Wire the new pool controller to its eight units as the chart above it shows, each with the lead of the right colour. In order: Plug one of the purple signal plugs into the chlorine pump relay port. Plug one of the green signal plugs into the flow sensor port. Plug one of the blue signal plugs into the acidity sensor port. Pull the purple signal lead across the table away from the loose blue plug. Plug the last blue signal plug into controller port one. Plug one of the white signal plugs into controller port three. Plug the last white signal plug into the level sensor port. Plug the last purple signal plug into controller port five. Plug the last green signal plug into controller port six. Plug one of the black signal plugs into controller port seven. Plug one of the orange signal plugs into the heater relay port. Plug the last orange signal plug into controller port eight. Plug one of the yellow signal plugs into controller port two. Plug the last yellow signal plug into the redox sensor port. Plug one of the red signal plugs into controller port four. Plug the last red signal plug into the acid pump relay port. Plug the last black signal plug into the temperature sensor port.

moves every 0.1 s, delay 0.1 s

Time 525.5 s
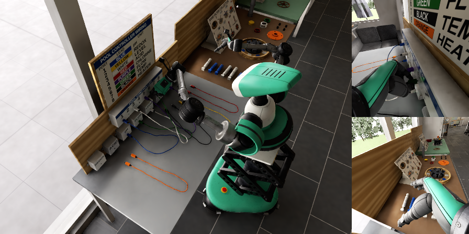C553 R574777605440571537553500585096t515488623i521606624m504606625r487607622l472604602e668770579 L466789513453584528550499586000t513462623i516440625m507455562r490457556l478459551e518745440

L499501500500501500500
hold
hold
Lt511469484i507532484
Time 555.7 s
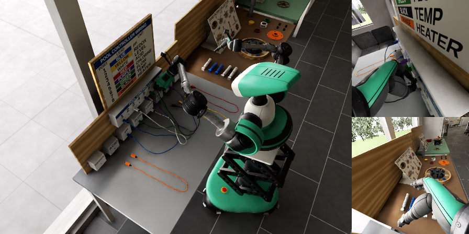C553 R573778605440571537553500585096t515488623i521606624m504606625r487607622l472604602e668770579 L472790524465590525559500581002t516466624i516441625m507456567r490458559l479459554e523744450

L500499502500499501500t502483494i503518493
L499500502499498501500m500499498r500499498
L498500503m500500498l500500499
L498500504499498500500
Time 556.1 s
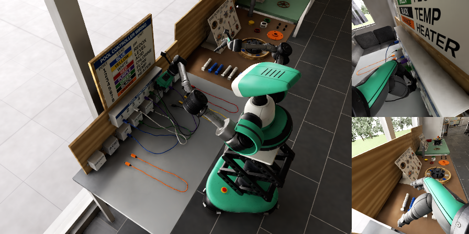C553 R573778605440571537553500585096t515488623i521606624m504606625r487607622l472604602e668770579 L472791525464590524556501583002t516465624i516442625m507455564r490457557l478458552e524744452

L498500504500497501500
L497500503500498501500t502479492i504521491r500500499
L496499502t503475490i505524489
L497499501500499500500t503472487i505528486
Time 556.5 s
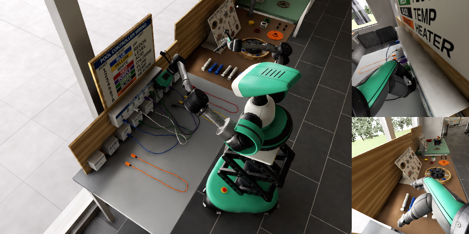C553 R573777605440571537553500585096t515488623i521606624m504606625r487607622l472604602e668770579 L471791526463590522554502584002t515465624i516442625m507455563r490457556l478459551e525746455

L498500500t505469485i507531484
L499501501t505466483i507534481
Lt506465482i508535479
hold
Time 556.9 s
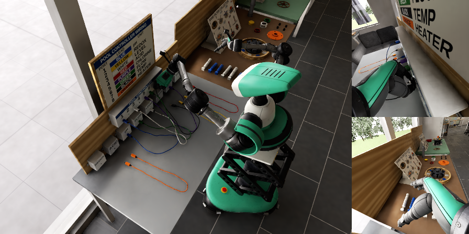C553 R574777605440571537553500585096t515488623i521606624m504606625r487607622l472604602e668770579 L471791526463590522553502585000t515464624i516442625m507455563r490457556l478459551e526746455

hold
L498500500
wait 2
L499500498500502500500
L501499497500503499500
L501499496501504499500
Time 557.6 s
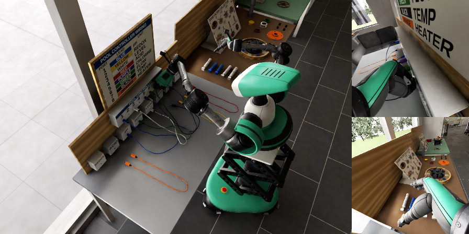C553 R573778605440571537553500585096t515488623i521606624m504606625r487607622l472604602e668770579 L471791526463590522555502584000t516464624i516442625m507455563r490457556l478459551e525746455

L501498495502505499500
L501498496501504499500t504471487i506529485m500499499r500499499l500499499
L502499498t502479492i504522490m500499498
Lt502484494i503517493
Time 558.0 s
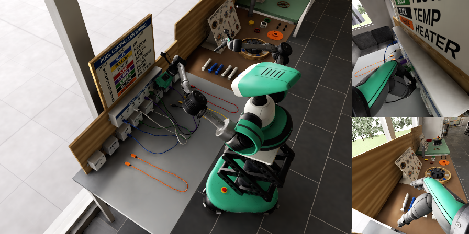C553 R573777605440571537553500585096t515488623i521606624m504606625r487607622l472604602e668770579 L471790524466590526559500580001t516464624i516442625m507455563r490457555l478458551e523744450

hold
Lm500500501
hold
hold
hold
